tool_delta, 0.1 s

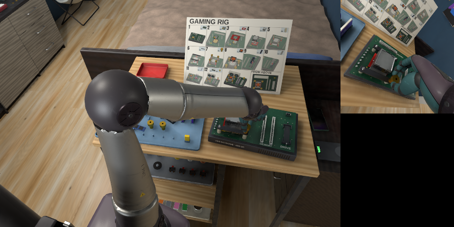R 201 662 539, 5 100 -4, 47 1 88, 16, tips 15 29 124, 24 60 124, 7 61 125, -10 43 56, -22 41 51. Base. Camera 774, -6 73 68, 100 8 0

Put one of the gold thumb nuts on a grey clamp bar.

R500500502501500507485t501516495i499495498m499490496r500500500l501499501 B500500500
